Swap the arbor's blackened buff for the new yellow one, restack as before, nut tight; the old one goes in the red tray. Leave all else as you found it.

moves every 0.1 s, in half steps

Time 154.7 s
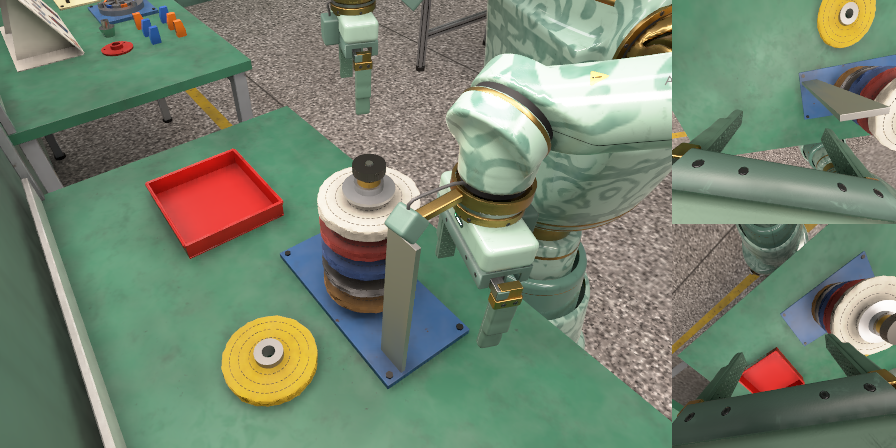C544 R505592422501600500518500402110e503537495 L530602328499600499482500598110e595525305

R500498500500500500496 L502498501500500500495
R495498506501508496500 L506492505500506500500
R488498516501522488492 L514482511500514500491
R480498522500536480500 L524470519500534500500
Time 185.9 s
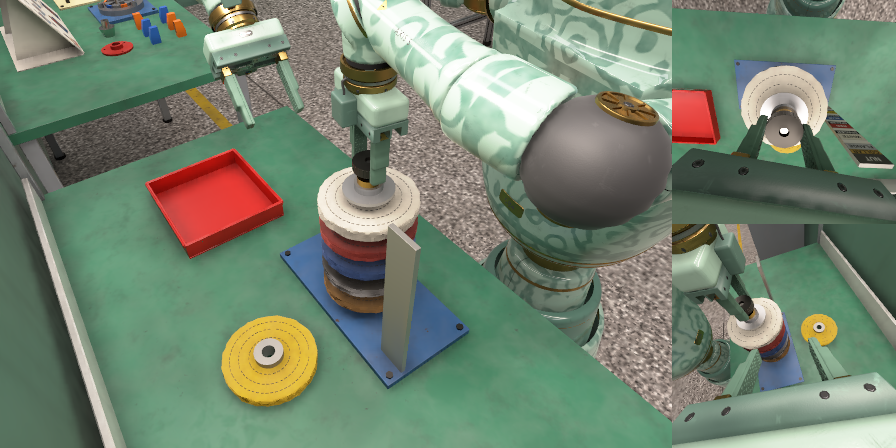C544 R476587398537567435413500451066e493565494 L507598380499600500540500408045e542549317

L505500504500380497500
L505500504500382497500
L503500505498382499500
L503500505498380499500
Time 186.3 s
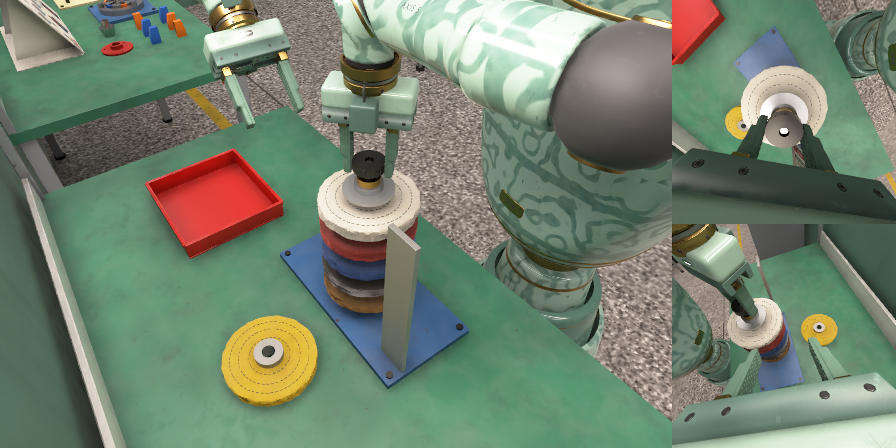C544 R476587398537567435413500451066e493565494 L507598380499600499599501485045e544538318

L503500505500378497500
L503500505500380497500
L503500505498380499500
L503500505498380499500
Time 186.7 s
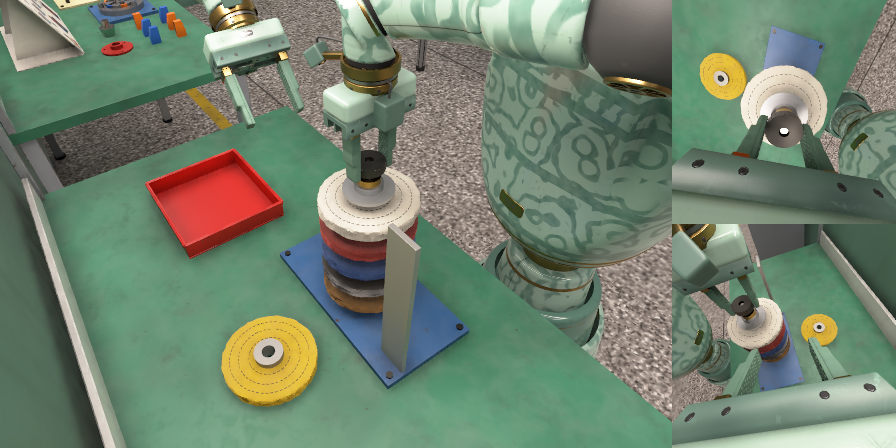C544 R476587398537567435413500451066e493565494 L507598380500600499573501569045e548526323

L502502504501380498500
L502502504500382500500e513470523
L502500504498380499500e506486512
L500502503498382499500e502494507
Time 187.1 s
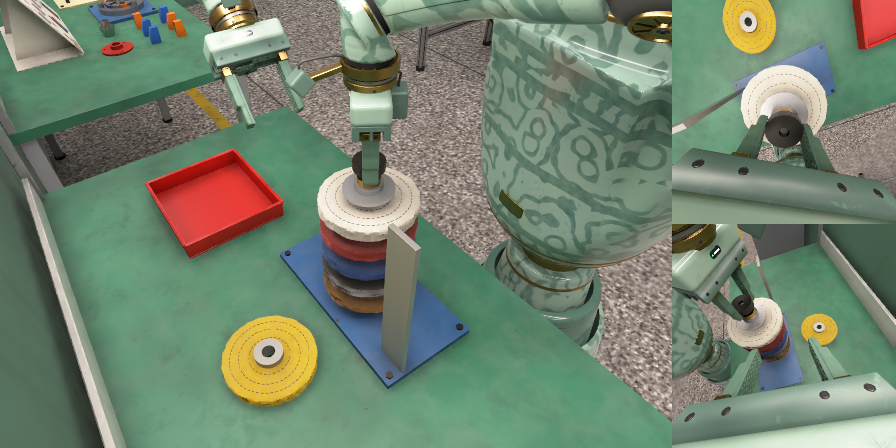C544 R476587399537567435413500451066e493566494 L507598380500600500492500600045e550520327

L500500503500380500500e500498503
L500498503498380499500e498502499
L502496501498380499500e499498504
L502494501498382499500
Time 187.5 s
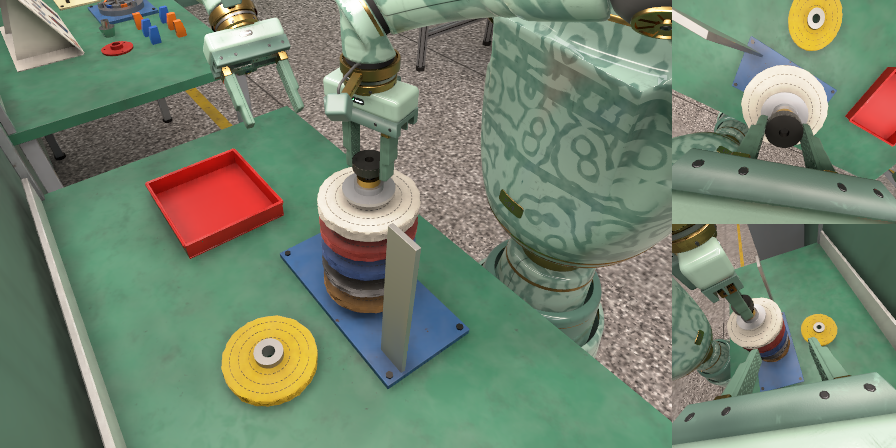C544 R476587399537567435413500451066e493565494 L507598380501600501416500555045e551519327

L502492501498390499500
L502492501499432502500
L501496498499478502500
L501498498
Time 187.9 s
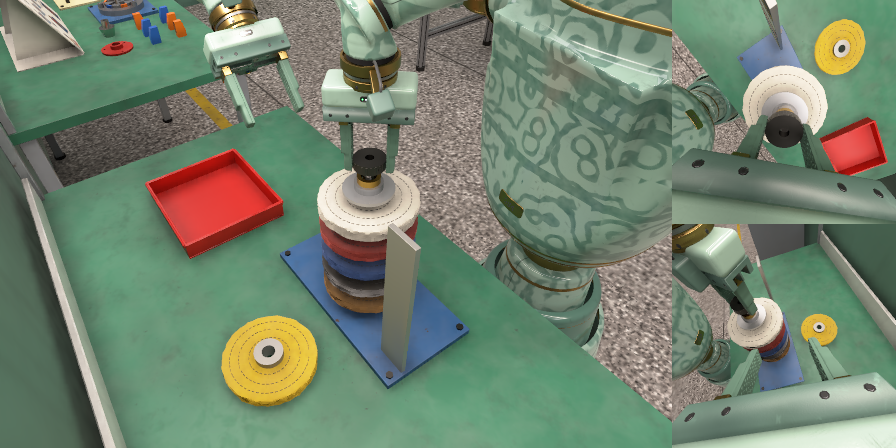C544 R476587399537567435413500451066e493565494 L507597380500600500401500516045e553514332

hold
L502496501
L502480501
R503500500 L504462498
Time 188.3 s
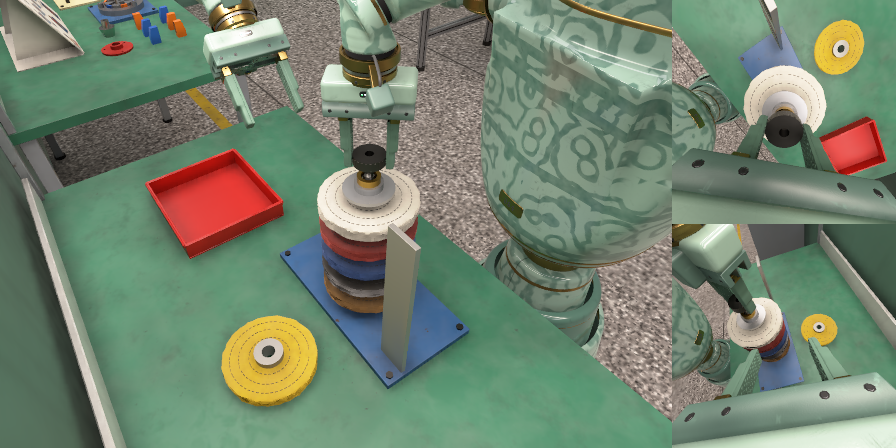C544 R476587399537567435413500451066e493566494 L507594380500600500401500517045e554513332

R517502498 L513448487
R533508493 L524444473
R558516487 L541460451
R579524480 L556482429e550494423
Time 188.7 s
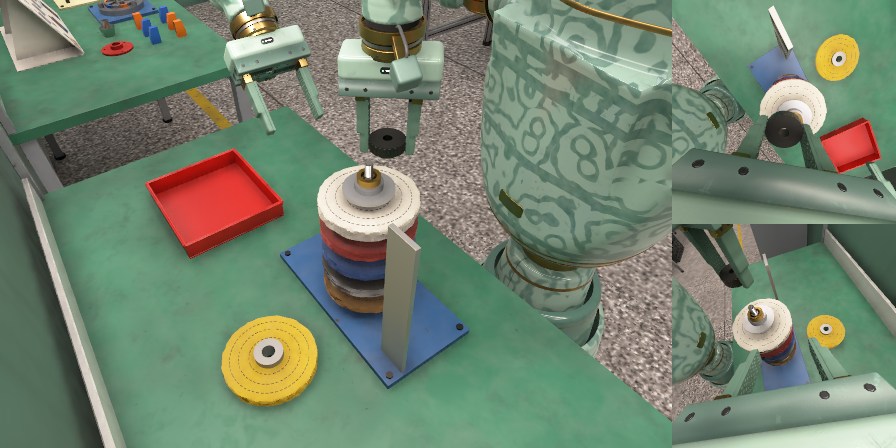C544 R483589397537567435413500451066e494567496 L512585374500600500401500517045e562508326

R587528474 L564492418e554508408
R584528464 L567494415
R575530452 L565494417
R564532444 L565494417
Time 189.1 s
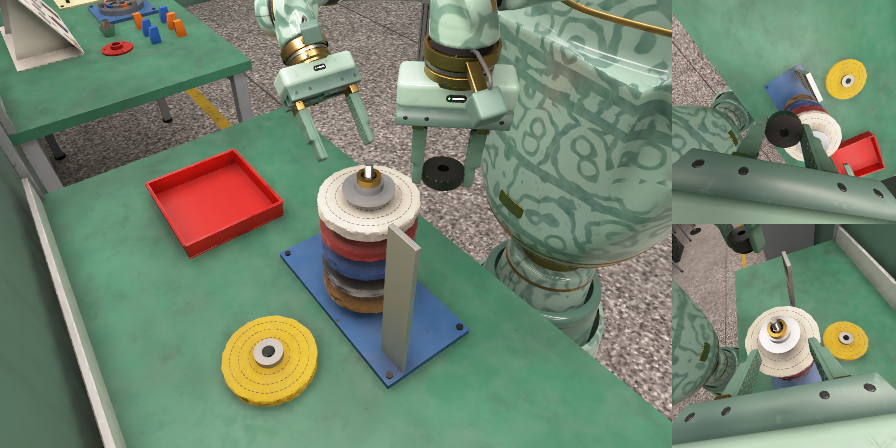C544 R503597388536567436413500451066e494571495 L528584354499600501401499517045e576509307

R549530444 L565496417e578526424
R533522452 L565496417e579542422
R518512471 L564494418e581552426
R508506486 L560494423e581556436
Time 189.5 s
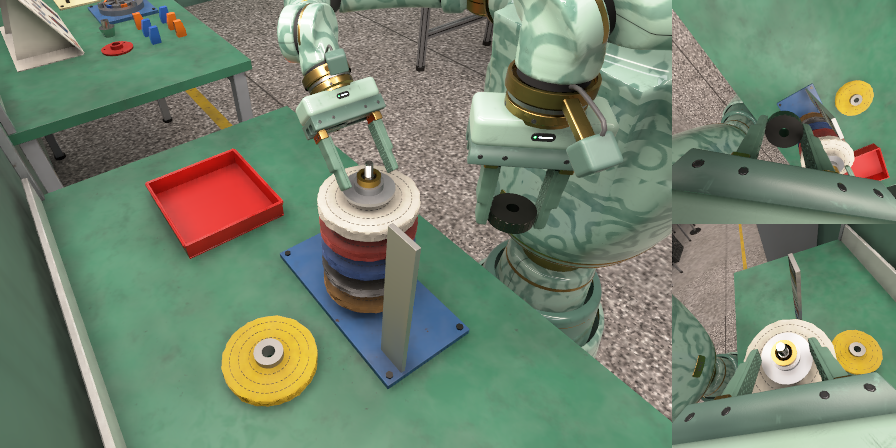C544 R509601379537567436413500451066e491574486 L542583335499600501401499517045e594518290

R504502495497500500500 L548496441e563544458
R502500501 L532498462e540532475
L514498483
L504498495
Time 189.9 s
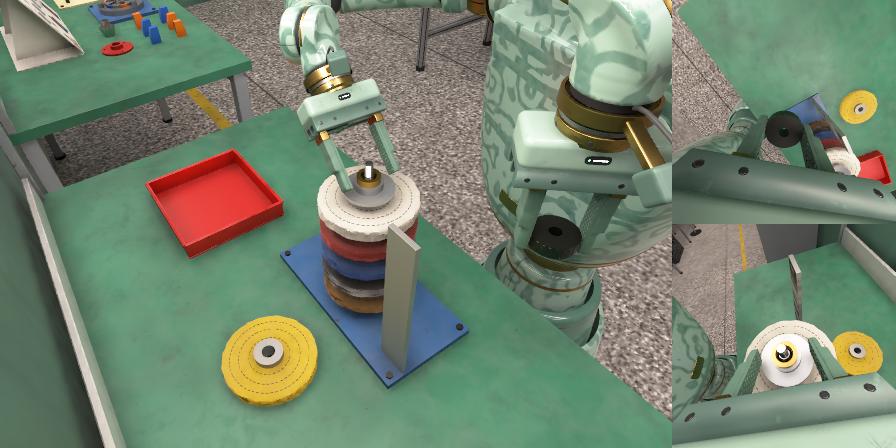C544 R509602379537567435413500451066e491575486 L548583328500600500401500517045e605525284

hold
hold
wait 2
R503504500
R503510500500500500460
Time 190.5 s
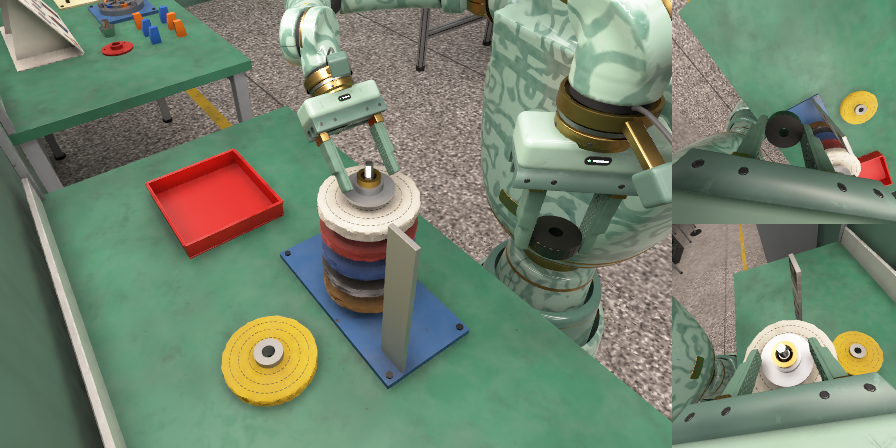C544 R509602379537567435413500451065e491575486 L548583328500600500401500517045e605525284

R503508500500500500460
R502502501500500500460
R502500501500500500490
R502496501500500500490
R502480501500500500490
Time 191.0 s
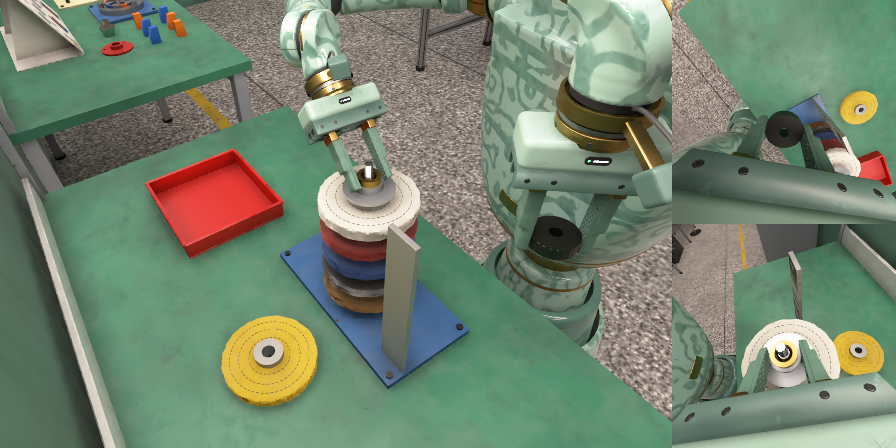C544 R509603379537567435413500451041e491575486 L548583328500600500401500517045e604525284

R502456501
R503426502500498500500 L502498501
R505410509
R509424525500498500500
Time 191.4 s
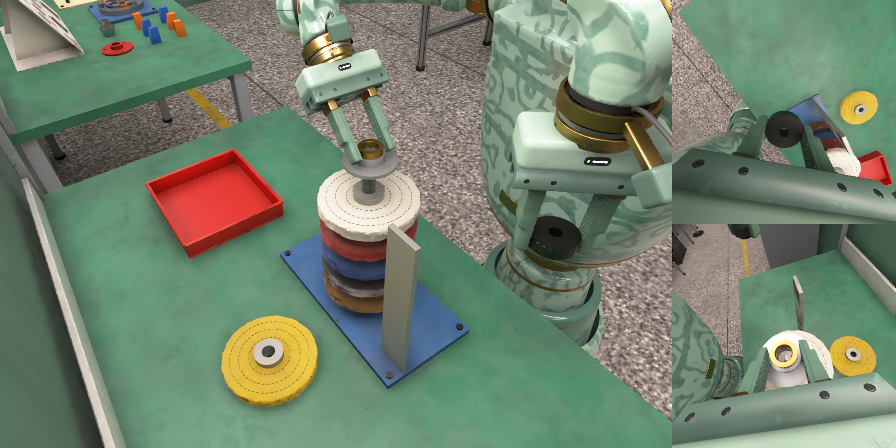C544 R510589380537567436413500450040e490568485 L547583328500600500401500517045e604525284

R515452542500496500500
R523486564500494500500
R528516581500492500500
R529546583500492500500e541516583
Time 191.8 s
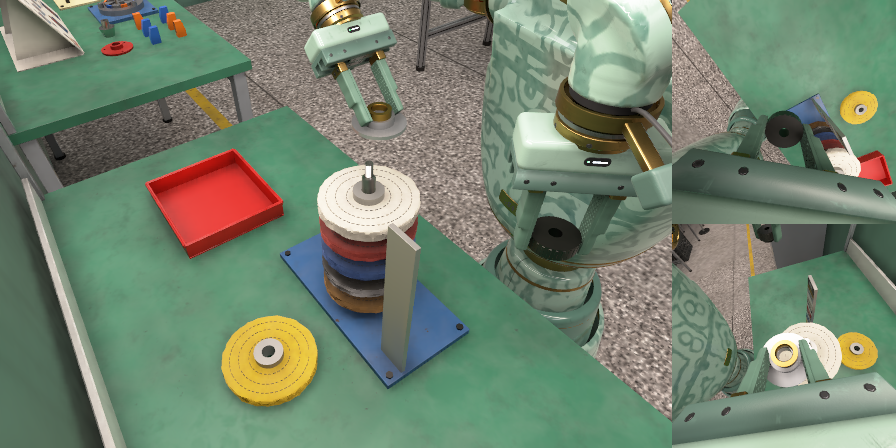C544 R514585393539567437415499447041e494567497 L547583328500600500401500517045e604525284

R530568579501492498500
R527584569501490498500
R523594561501490498500
R519598553501492498500
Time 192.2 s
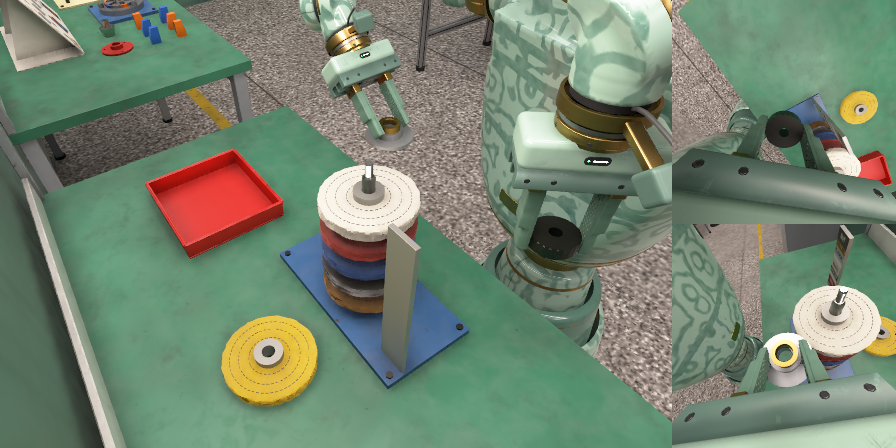C544 R519600407543567439419500442041e505573513 L548583328500600500401500517045e604525284

R517600544502492501500
R516604538502492501500
R514606534502492501500
R511606529502492501500
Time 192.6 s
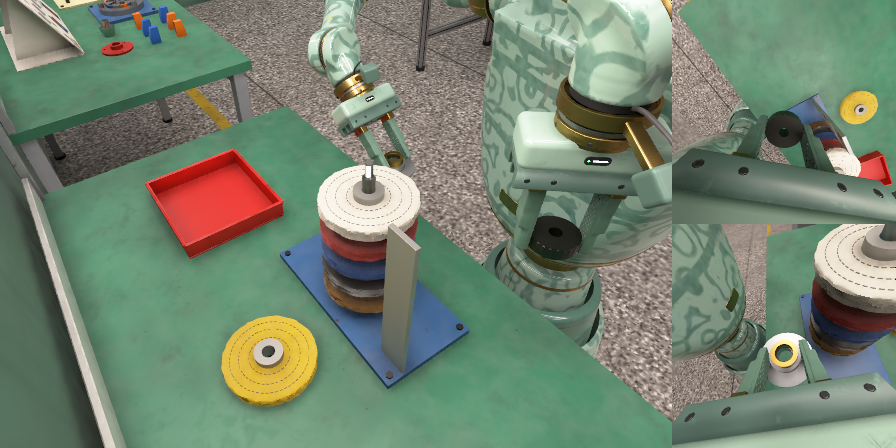C544 R522623416547567442422500437041e511579518 L548583328500600500401500517045e604525284

R509606525500492500500e504528495
R507608521500492500500
R508606516502492501500
R507596511502494501500
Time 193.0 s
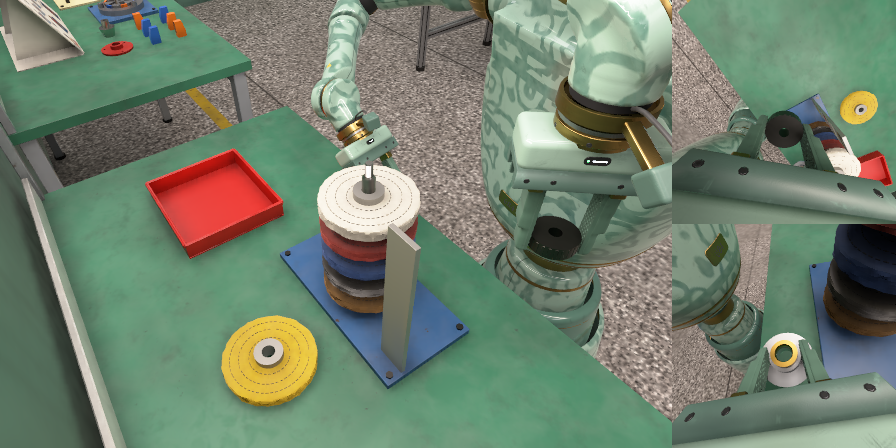C544 R524650421551567445427500432041e512587516 L547583328500600500401500517045e604525284

R503578505
R500548503500498500500
R500522503
R502506501
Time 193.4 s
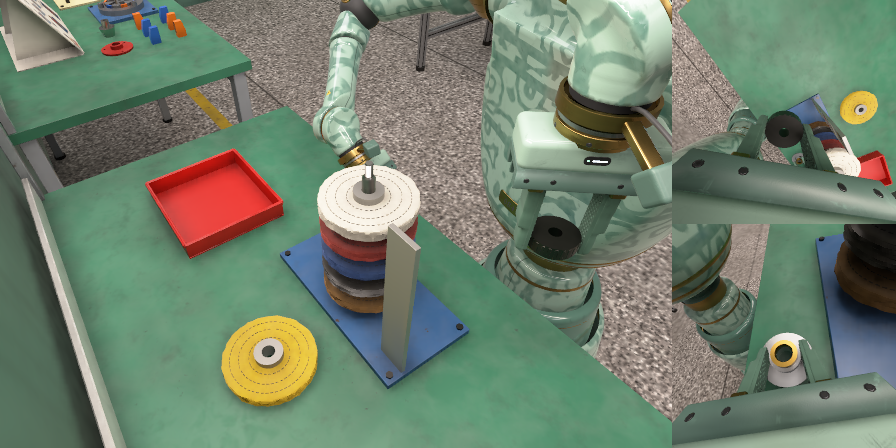C544 R524662422552567446428500431040e512592513 L547583328500600500401500517045e604525284

hold
R500498500
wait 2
R500500500
R500502500
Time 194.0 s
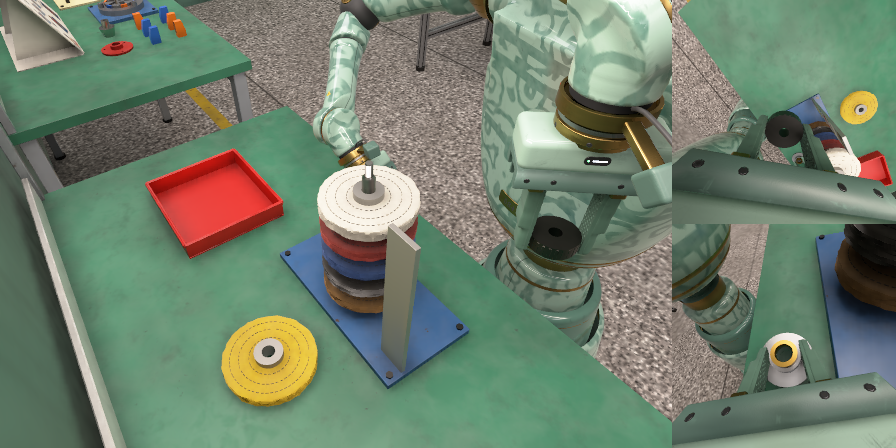C544 R524662422552567446428500431041e511592513 L548583328500600500401500517045e604525284

R502504501
R500498500
hold
hold
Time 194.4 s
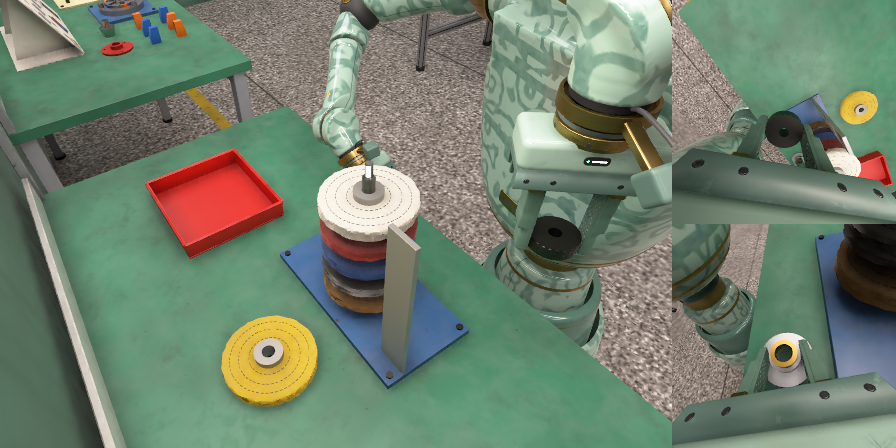C544 R524662421552567446428500431041e511592513 L548583328500600500401500517045e604525284

hold
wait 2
R502500501500500500525
R502498501
hold
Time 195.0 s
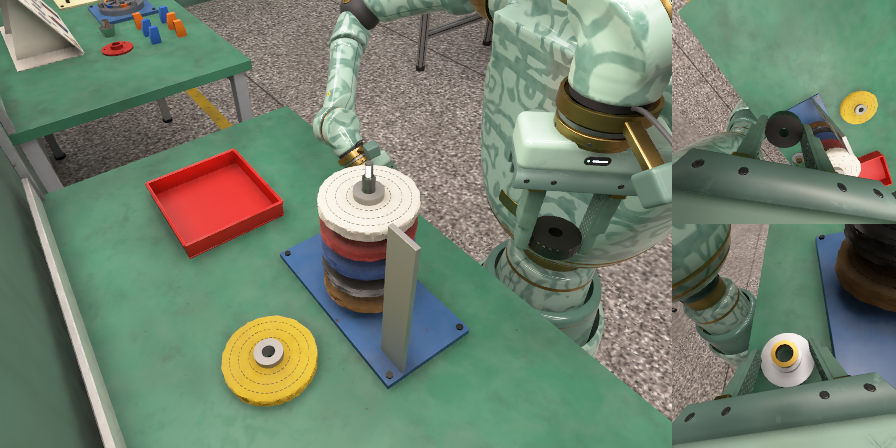C544 R524662422552567446428500431066e511592513 L548583328500600500401500517045e604525284

hold
R499494502
R495480506
R490458510500502500500
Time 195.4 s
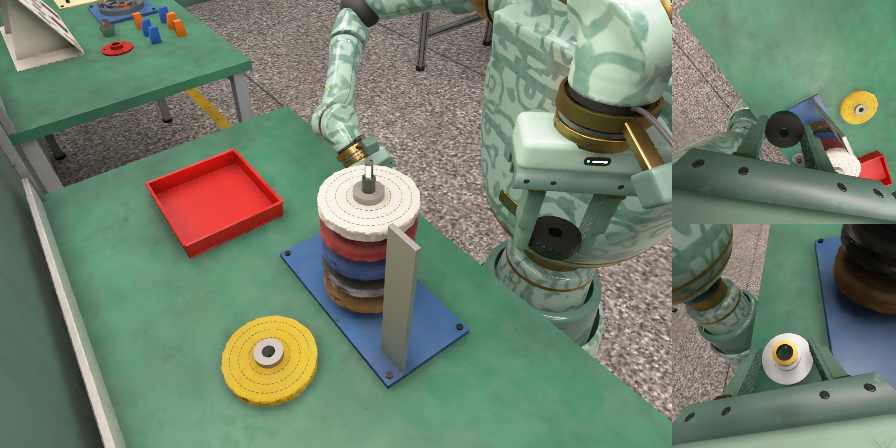C544 R523659422552567446428500431066e512591514 L547583328500600500401500517045e604525284

R479430507500504500500
R472408501500508500500
R467402490500510500500
R463402479500510500500
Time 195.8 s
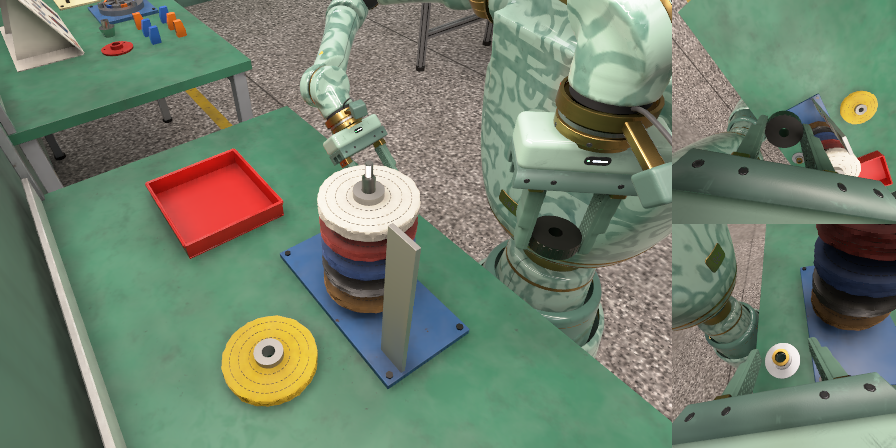C544 R517639422548567443424500435066e512583518 L548583328500600500401500517045e604525284

R461406469500510500500
R460406464500510500500
R459408458500510500500
R459410452498510499500e466478468
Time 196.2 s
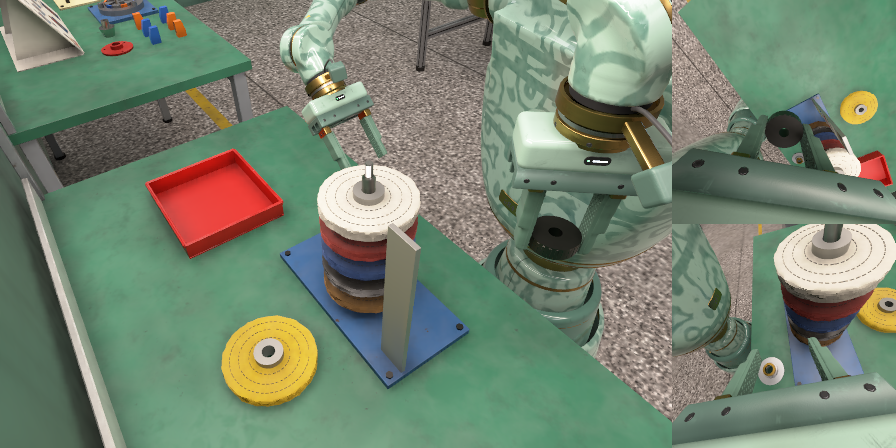C544 R508619413543567440419500441066e508578515 L548583328500600500401500517045e604525284

R462416445498510499500
R470424438500510500500
R479438430499508502500
R492458423499508502500
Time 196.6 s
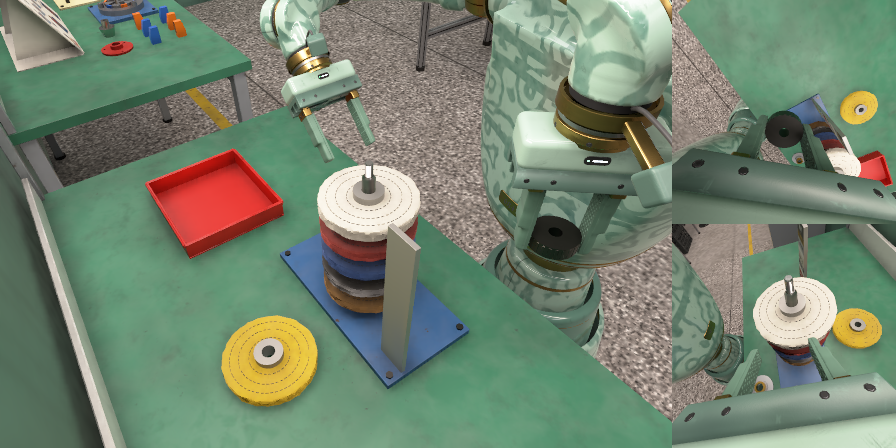C544 R502605401540567438416500446066e499574504 L548583328500600500401500517045e604525284

R511486417499510502500
R527506417497508500500
R533518429
R530522445
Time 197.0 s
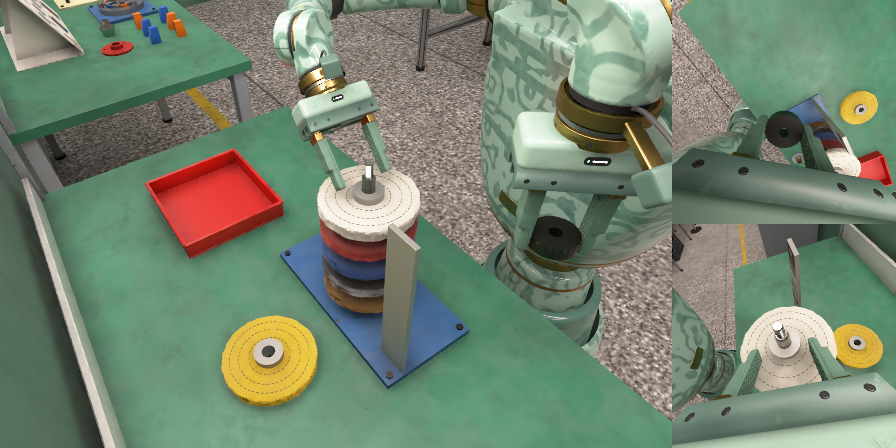C544 R507605382537567436413500450066e493576490 L548583328500600500401500517045e604525284

R520516468
R511508486
hold
hold
hold
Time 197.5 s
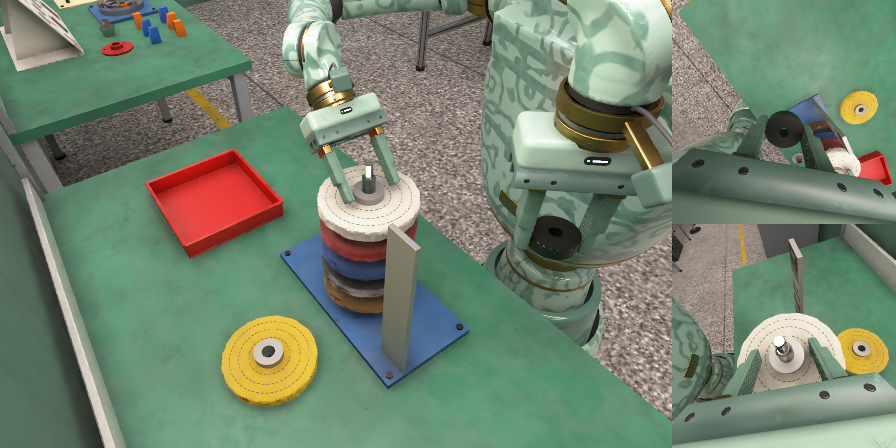C544 R509607379537567436413500450066e491578486 L548583328500600500401500517045e604525284

R501500498
R502502497500500500460
R501502498500500500460
R500500500500500500460
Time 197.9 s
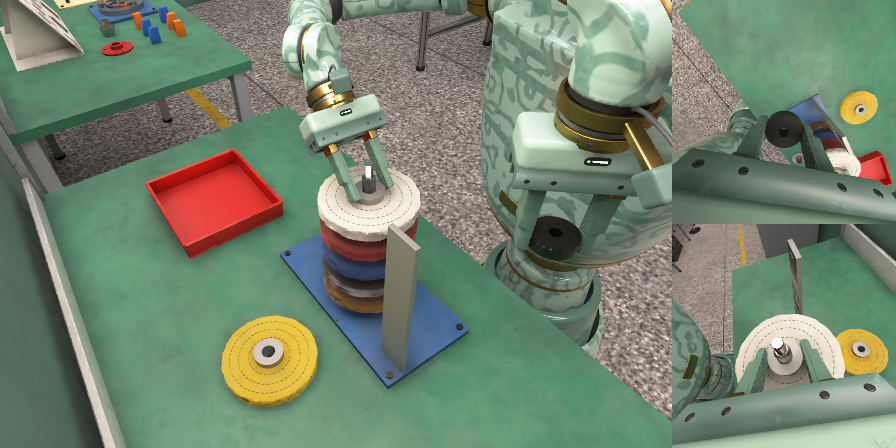C544 R509607378537567435413500450045e491578486 L547583328500600500401500517045e604525284

R503500502500500500490
R503498502500500500490
R503482502500500500490
R503460502
R502428501e494458495
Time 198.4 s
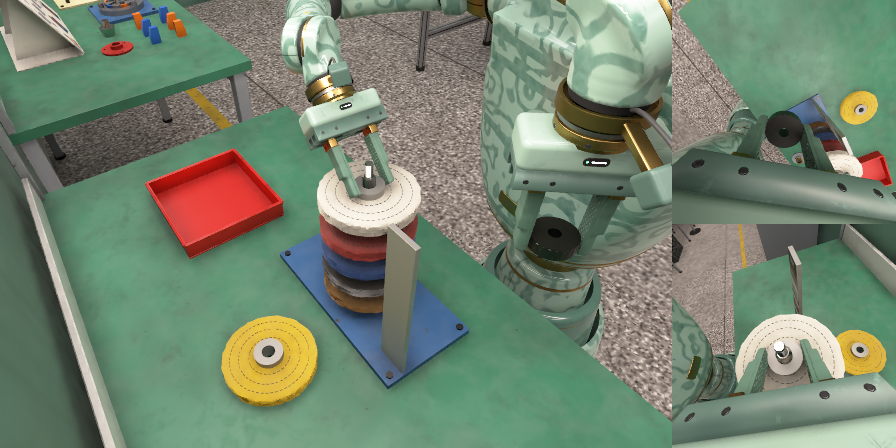C544 R509604378537567435413500451045e491576485 L547583328500600500401500517045e604525284

R502406501500502500500
R494400501500506500500
R484406500500508500500
R465430503500514500500
